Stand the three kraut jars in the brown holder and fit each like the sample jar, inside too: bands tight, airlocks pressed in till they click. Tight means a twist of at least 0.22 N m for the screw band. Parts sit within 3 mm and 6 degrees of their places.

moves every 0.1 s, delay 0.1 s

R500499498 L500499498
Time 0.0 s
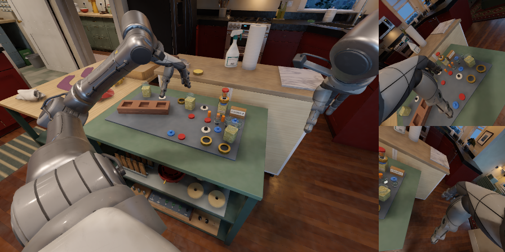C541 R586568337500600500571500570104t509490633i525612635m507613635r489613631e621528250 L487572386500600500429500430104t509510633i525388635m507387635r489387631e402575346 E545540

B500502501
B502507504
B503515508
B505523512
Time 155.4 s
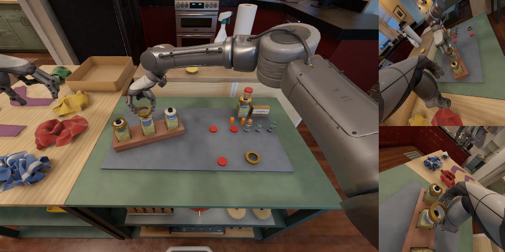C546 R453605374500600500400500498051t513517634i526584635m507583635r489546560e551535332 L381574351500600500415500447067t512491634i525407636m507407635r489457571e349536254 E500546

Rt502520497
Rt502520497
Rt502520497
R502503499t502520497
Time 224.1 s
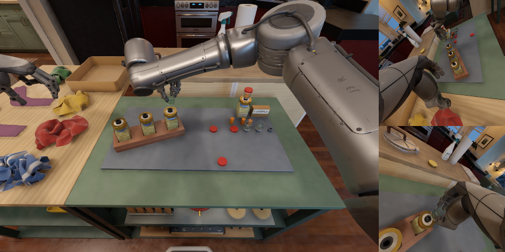C546 R479595383503600504557495582024t515530634i525570635m507571635r489546560e547527331 L381574351500600500415500447067t512491634i525407636m507407635r489457571e349536255 E500546

Rt499520494
Rt499520494
R500502499t499520494
R499506499t499520494
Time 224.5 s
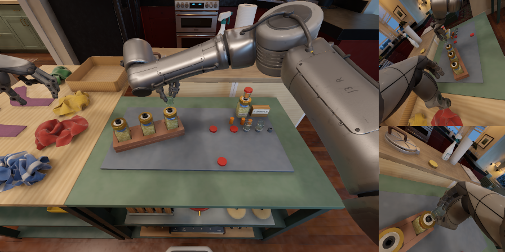C546 R479595383502600504557495582024t515530634i525570635m507571635r489546560e547527331 L381574351500600500415500447067t512491634i525407636m507407635r489457571e349536255 E500546

R499510499t499520494
R500512499t498520494
R501512499t498520494
R502512498t498520494
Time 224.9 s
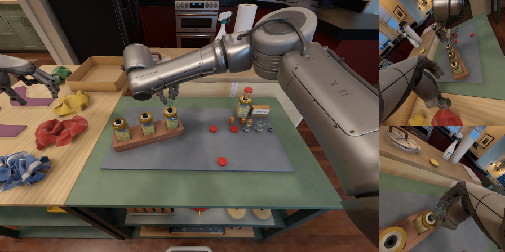C546 R478600383502600504557495582024t515530634i525570635m507571635r489546560e546530331 L381574351500600500415500447067t512491634i525407636m507407635r489457571e349536255 E500546

R502511498t498520494
R501508499t498520494
R501505499t498520494
Rt498520494
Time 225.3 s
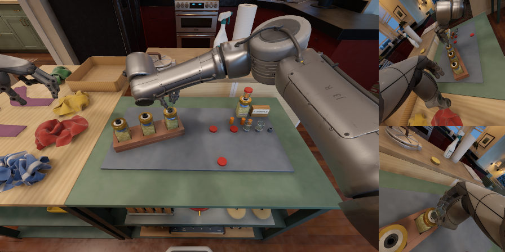C546 R479603383502600504557495582024t515530634i525570635m507571635r489546560e546532332 L381574351500600500415500447067t512491634i525407636m507407635r489457571e349536255 E500546

R501502499t498519494
R501499499t498519494
R501496499t498519494
R501494499t497519494
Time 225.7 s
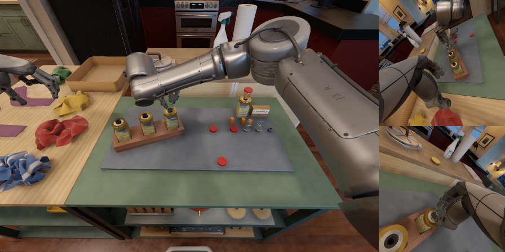C546 R478603383502600504557495582024t515530633i525570635m507571635r489546560e546532332 L381574351500600500415500447067t512491634i525407636m507407635r489457571e349536255 E500546

R501493499t497520494e497496499
Rt497520494e496496499
R501495498t497520494
Rt497520494
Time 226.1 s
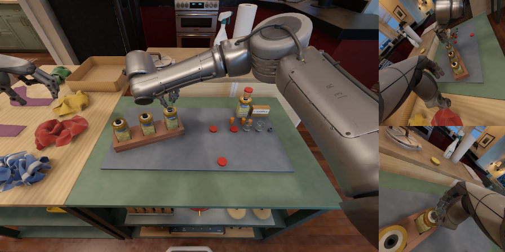C546 R479602383502600504557495582025t515530634i525570635m507571635r489546560e546531331 L381574351500600500415500447067t512491634i525407636m507407635r489457571e349536254 E500546

Rt497520494
Rt497519494
R501499499t498510497i499495498m500495498
R502501499t500501500i500500501m500499500
R502502498t500499500i500501500m500501500
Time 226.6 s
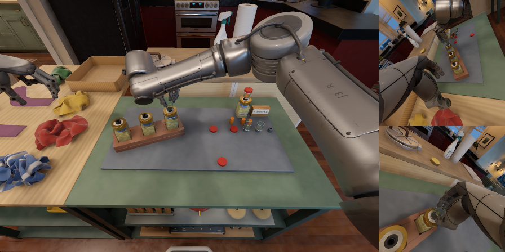C546 R478602383502600504557495582025t515529634i525570635m507571635r489546560e546531331 L381574351500600500415500447067t512491634i525407636m507407635r489457571e349536254 E500546

hold
Ri500501499m500501499
R501499499t500499500i500501500m500501500
Rt499496500i500505500m500505500r500500501
Rt499491500i500510500m500509500r500498505
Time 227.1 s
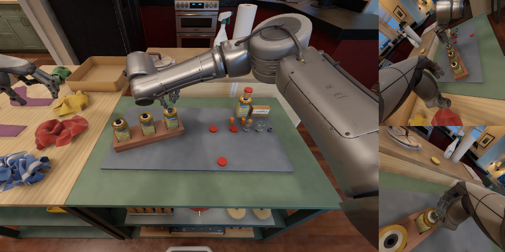C546 R479603383502600504557495582030t515527634i526573635m507573635r489546560e546531331 L381574351500600500415500447067t512491634i525407636m507407635r489457571e349536255 E500546

R501495499t499493500i500508500r500499506
R501486499t499496500i500504500m500504500r500499506
R504473499r500499506
R509461498t500498500i500502500m500502500
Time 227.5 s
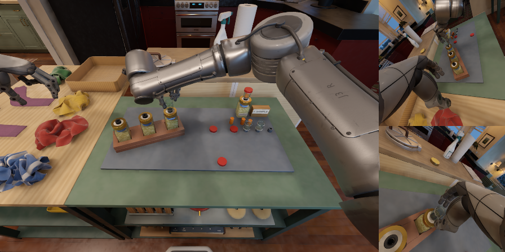C546 R479599383502600504557495582046t514520634i526581635m507581635r489545567e547528331 L381574351500600500415500447067t512491634i525407636m507407635r489457571e349536255 E500546

R522461498r500499503e519475496
R539473499
R553491499499500500500r500500501
R558505500
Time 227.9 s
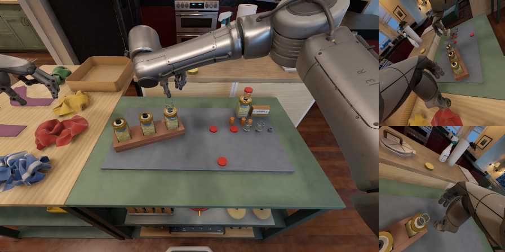C546 R490586383502600505557495582049t513518634i526583635m507583635r489543571e562520330 L381574351500600500415500447067t512491634i525407636m507407635r489457571e349536255 E500546

R557514499e549506497
R555519499499500500500e546507495
R555520498e544508493
R555521498499500500500e544511491
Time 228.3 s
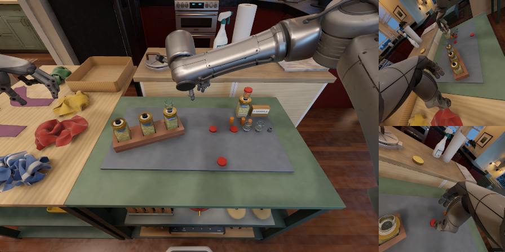C546 R513593383502600504557496582049t513518634i526583635m507583635r489544571e582523327 L381574351500600500415500447067t512491634i525407636m507407635r489457571e348536255 E500546

R555521499e542511489
R555521499499500500500
R555520499
R555520499499500501500
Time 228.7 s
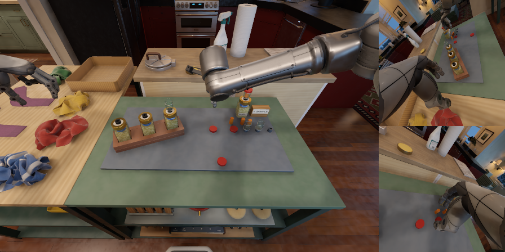C546 R533601383502600503557497582049t513518634i526583635m507583635r489544571e596526323 L381574351500600500415500447067t512491634i525407636m507407635r489457571e348536255 E500546

R555520499e537510481
R555521498499500500500e534509480
R555520499e531510480
R555521499e530511479
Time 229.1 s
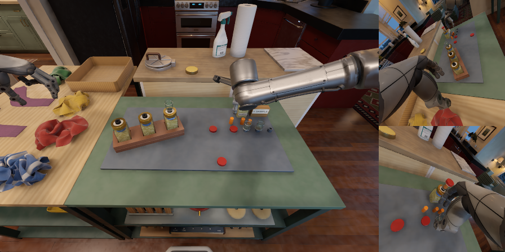C546 R558611382501600501556499583049t513518634i526583635m507583635r489544571e616531313 L380574351500600500415500447067t512491634i525407636m507407635r489457571e348536255 E500546

R554520499e527510479
R552520498500501501500
R543516499
R531511499500500500500
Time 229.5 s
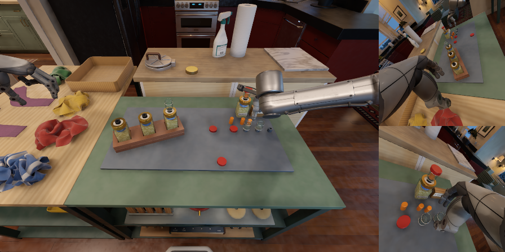C546 R580619382501600500557499582049t513518634i526583635m507583635r489544571e627535303 L380574351500600500415500447067t512491634i525407636m507407635r489457571e348536255 E500546

R519506499
R508502499500500500500
hold
R500499499
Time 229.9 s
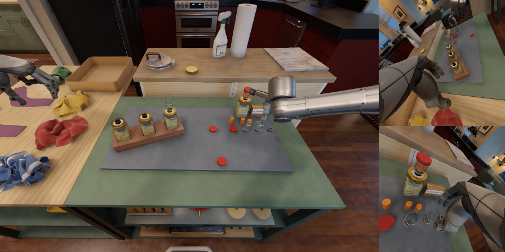C546 R587622382501600500557500582049t513518634i526583635m507583635r489544571e629536301 L380574352500600500415500447067t512491634i525407636m507407635r489457571e348536255 E500546

hold
R500503499
R499508499
R499514500
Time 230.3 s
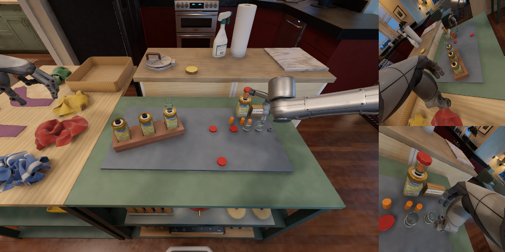C546 R586623383501600500557500582049t513518634i526583635m507583635r489544571e629536301 L380574352500600500415500447067t512491634i525407636m507407635r489457571e348536255 E500546

R500519500500500501500e495510507
R500520499t500503500i500496500m500497500
R500517499i500499500m500499500
R501512498t501509499i500496499m500496499r500500498
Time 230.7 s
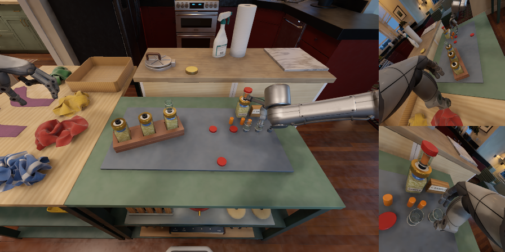C546 R586632383500600500557500582045t514520634i526581635m507582635r489544571e628541304 L380574351500600500415500447067t512491634i525407636m507407635r489457571e348536255 E500546

R501506499t500502500i500498500m500498500r500499500
Rt500503500i500494500m500495500r500500501
R500500499t501504501i500492501m500493501r500500501
Rt501508500m500490500
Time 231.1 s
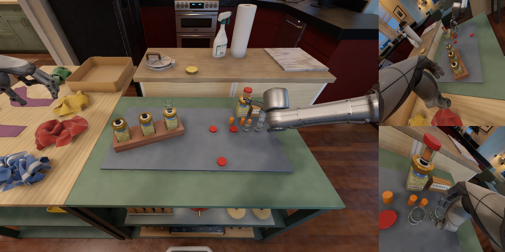C546 R586633383500600500557500582035t514525634i526575636m507576635r489543571e628542304 L380574351500600500415500447067t512491634i525407636m507407635r489457571e348536255 E500546

Rt500503500i500495500m500495500
Rt500499500
Rt500508498i499494498m500497498r500500499
Rt502518495i499492497m500493497r500500497
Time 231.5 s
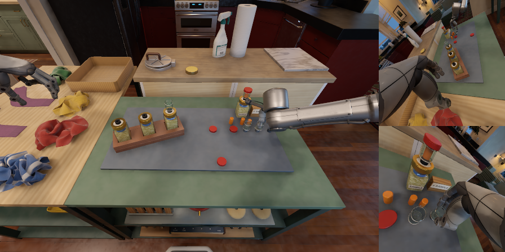C546 R586633383500600500557500582028t515527634i526571635m507572635r489543571e628543304 L380574351500600500415500447067t512491634i525407636m507407635r489457571e348536255 E500546

R501496499t502524493i499490497m500491496r500500497
R501490499t502522494r500500497
R501482499t502521494i498490497m500490497r500500497
R501477499t501521494i498489497r500500497
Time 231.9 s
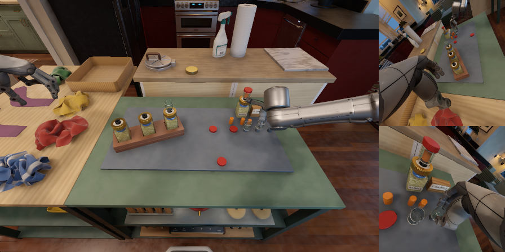C546 R586630383500600500557500582025t515530634i526570635m507572635r489543567e629541303 L380574351500600500415500447067t512491634i525407636m507407635r489457571e348536255 E500546

R500477499t501521494r500500497
R500478500t501521494m499490496r500501497e499488499
R501484499t502521494r500501497e498489500
R501492499t501521494r500501497
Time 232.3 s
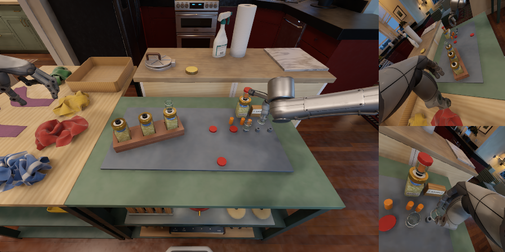C546 R586621383500600500557500582025t515529634i526570635m507571635r489544563e629536301 L380574351500600500415500447067t512491634i525407636m507407635r489457571e348536255 E500546

Rt501521493r500501498
Rt501521493r500501498
Rt501521493r500501499
R498496498t501521494r500501499
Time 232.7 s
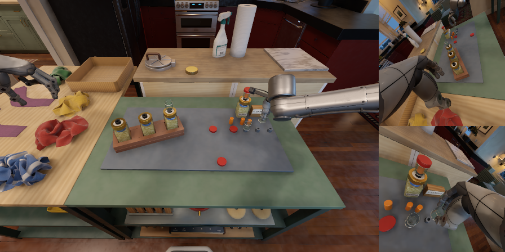C546 R586621383500600500557500582025t515530633i526570635m506571635r489545561e629535301 L380574351500600500415500447067t512491634i525407636m507407635r489457571e348536255 E500546

R493490498500498500500t501521494
R484482497500495500500t501521494
R473476496500492500500t501521494
R462475494500489500500t501521494
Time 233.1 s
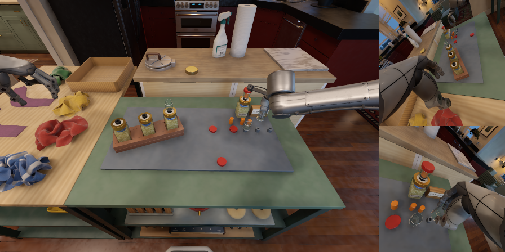C546 R579615382500600500551500586025t515529634i526570635m506571635r489546560e628532302 L380574351500600500415500447067t512491634i525407636m507407635r489457571e348536255 E500546

R454479494500487500500t501521493e484489513
R450483493500485500500t501521493e482491515
R448486493500485500500t501521493e481493516
R448487493500485500500t501521494e480495517
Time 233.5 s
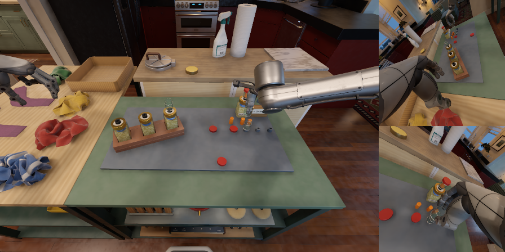C546 R559607380500600500533500594025t515530633i526570635m506571635r489546560e622528307 L380574352500600500415500447067t512491634i525407636m507407635r489457571e348536255 E500546

R448487492500485500500t501521494e479495517
R448487492500484501500t501521494e476494517
R448487492500484501500t501521494
R448487493500484501500t501521494
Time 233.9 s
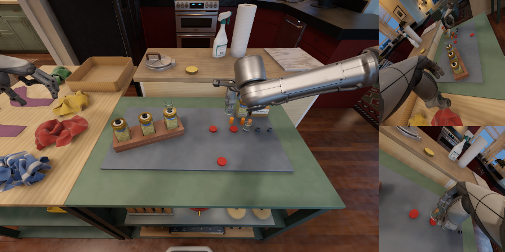C546 R539603377501600500513500599025t515530634i526570635m506571635r489546560e615526313 L380574351500600500415500447067t512491634i525407636m507407635r489457571e348536255 E500546

R448487493500485501500t501521493
R448487492500485501500t501521493e470494516
R448487492501485501500t501521493e468492515
R448486493501484501500t501521494e467494514
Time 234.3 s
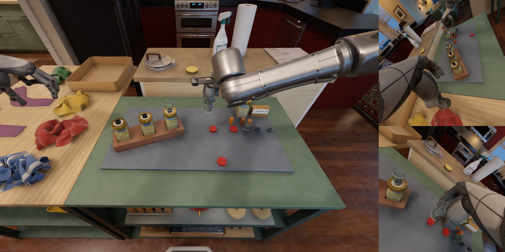C546 R514597374500600501489499599025t515530633i526570635m506571635r489546560e600523321 L380575351500600500415500447067t512491634i525407636m507407635r489457571e348536255 E500546

R448487493500484501500t501520494e467495513
R449487492500485501500t501521494
R449487492501485501500t501521494
R448489493501485501500t500521494
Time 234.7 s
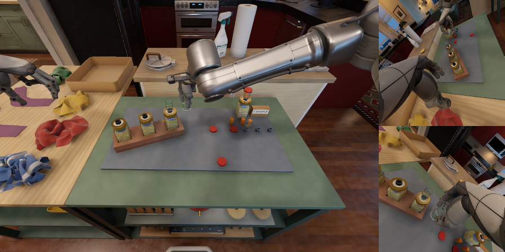C546 R492592371500600501466499594025t515530634i526570635m506571635r489546560e586521326 L381575351500600500415500447067t512491634i525407636m507407635r489457571e348536255 E500546

R448492493500485500500t500521494e462498509
R447495492500484501500t500521493e460500508
R447499492501484501500t500521493i498490497e460503507
R447502492501484501500t500521493
